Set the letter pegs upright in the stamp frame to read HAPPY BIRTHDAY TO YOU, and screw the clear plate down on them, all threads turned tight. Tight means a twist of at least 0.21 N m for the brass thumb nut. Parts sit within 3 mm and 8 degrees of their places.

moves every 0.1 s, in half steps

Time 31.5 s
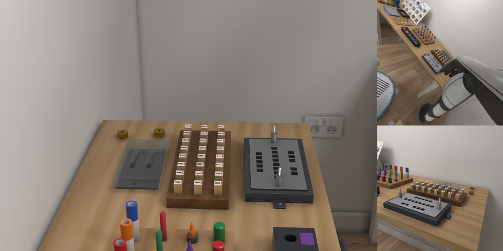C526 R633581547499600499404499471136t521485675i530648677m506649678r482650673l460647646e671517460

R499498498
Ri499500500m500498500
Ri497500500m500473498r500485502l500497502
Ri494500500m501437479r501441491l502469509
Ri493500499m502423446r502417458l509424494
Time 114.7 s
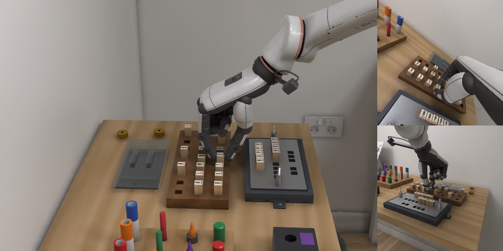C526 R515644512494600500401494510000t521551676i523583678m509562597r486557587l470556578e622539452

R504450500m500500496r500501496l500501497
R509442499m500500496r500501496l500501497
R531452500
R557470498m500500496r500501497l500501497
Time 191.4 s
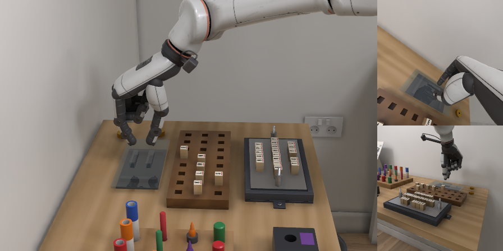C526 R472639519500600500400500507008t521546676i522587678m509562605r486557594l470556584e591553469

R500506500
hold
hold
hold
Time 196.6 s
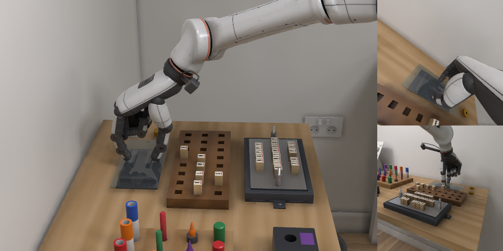C526 R472649519499600500400499508023t521537676i522601678m509562598r486557587l470557578e589554469

R502472499m500500496r499501496l500501497
R502450499
R503434498i502481496m500500496r499501496l500501497
R512430497m500500496l500501497
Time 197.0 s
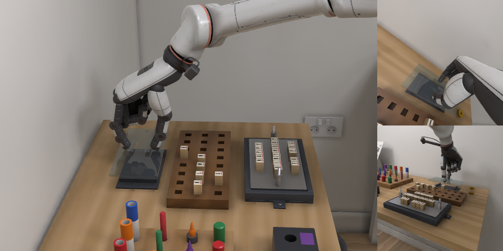C526 R472640519499600500400499508023t521537676i522600678m509562593r486558583l469558575e591552468

R524438497
R547456497m500502498r500502498
R569476494
R585488493
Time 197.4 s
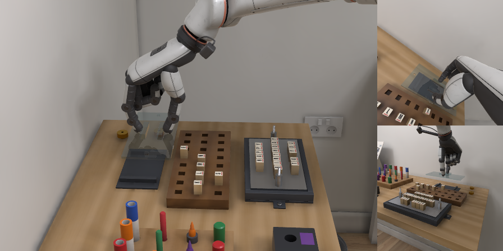C526 R481631519498600501400498508024t521537676i522600678m509564590r486560580l469559573e600547464

R588494491499500498500
R591498492
R588500491
R589500493
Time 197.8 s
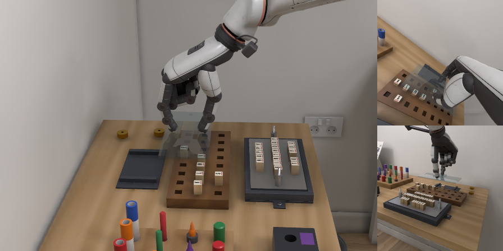C526 R498630518498600501400498508024t521537676i522600678m509564590r486560580l469559573e613541457

R589498493
R589498493
R589498493
R589500493
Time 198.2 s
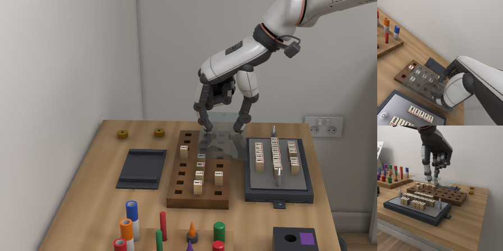C526 R517630516497600501400497508024t521537676i522600678m509564590r486560580l469559573e625538449

R589500493
R586500492
R582502492
R569508494
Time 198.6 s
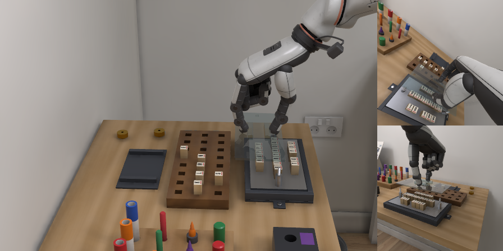C526 R538630515497600501400497508024t521537676i522600678m509564590r486560580l469559573e634538439

R551514495
R529518499
R513518499
hold
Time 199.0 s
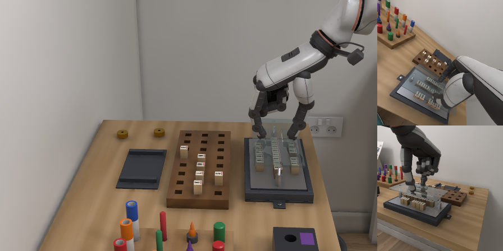C526 R545634514498600500400498508024t521537676i522600678m509564590r486560580l469559573e636538436

hold
R499498498499500498500
hold
R500500500
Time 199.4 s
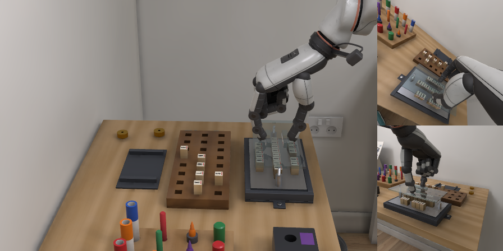C526 R545634514499600500400499508024t521537676i522600678m509564590r486560580l469559573e636538437

hold
hold
R498498501
R498500501
hold
